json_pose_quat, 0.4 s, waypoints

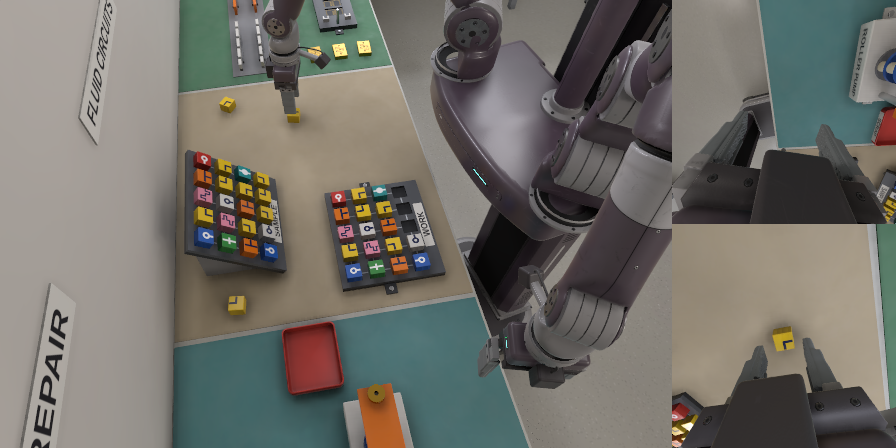R 393 -374 61, 0 1 -100, -40 -92 -1, 50. L 267 399 167, -1 -1 -100, 91 -42 0, 94. Base. Camera 572 498 868, -17 -52 -84, -94 34 -2
{"right": {"position": [0.393, -0.374, 0.061], "rotation": [0.006, -0.979, 0.205, 0.002], "gripper": 0.050}, "left": {"position": [0.267, 0.399, 0.167], "rotation": [0.003, 0.844, 0.536, -0.006], "gripper": 0.094}, "base": [0.000, 0.000, 0.000]}

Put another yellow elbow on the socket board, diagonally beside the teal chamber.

{"right": {"position": [0.394, -0.376, 0.059], "rotation": [0.003, -0.979, 0.204, -0.001]}}
